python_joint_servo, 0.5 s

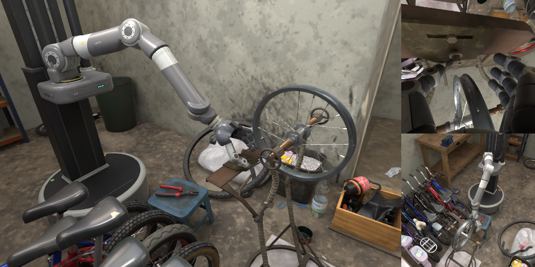R joints -28 73 -21 69 -49 -19 0, 888 260 596, 69 28 -67, -17 96 23, 92, tips 0 -59 176, 30 56 178, 0 56 178, -30 57 178. Torso joints 577. Camera 1278 -492 1125, -58 68 -46, 78 63 -6
arm.servo_j([-0.494, 1.266, -0.366, 1.206, -0.847, -0.340, -0.003])
arm.gripper.move(0.092)
arm.move_thumb(0.000, -0.059, 0.176)
arm.move_index(0.030, 0.056, 0.178)
arm.move_middle(0.000, 0.056, 0.178)
arm.move_ring(-0.030, 0.057, 0.178)
torso.move(0.577)

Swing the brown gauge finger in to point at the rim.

arm.servo_j([-0.479, 1.286, -0.321, 1.137, -0.943, -0.280, 0.044])
arm.move_middle(0.000, 0.057, 0.178)
